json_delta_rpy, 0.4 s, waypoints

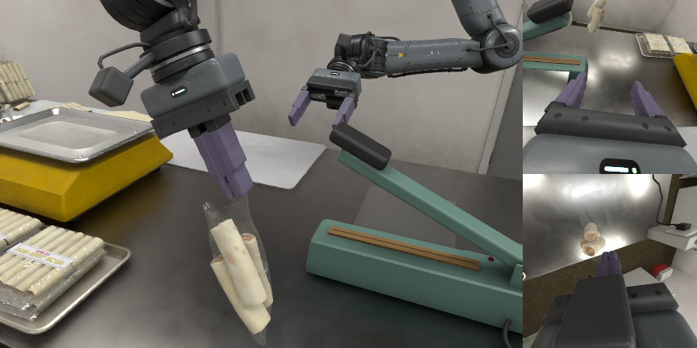R 712 -148 243, 16 39 -91, 32 85 42, 2. L 357 -19 196, 73 -46 -50, -53 -85 0, 80. Base. Camera 1082 -123 433, -90 0 -43, 0 100 1

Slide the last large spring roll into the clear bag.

{"right": {"position": {"x": 0.1, "y": 0.5, "z": 1.1}, "rotation": {"roll": 0.1, "pitch": 0.0, "yaw": 0.0}, "grip": 0.00}, "left": {"position": {"x": 0.4, "y": 0.0, "z": -0.2}}}
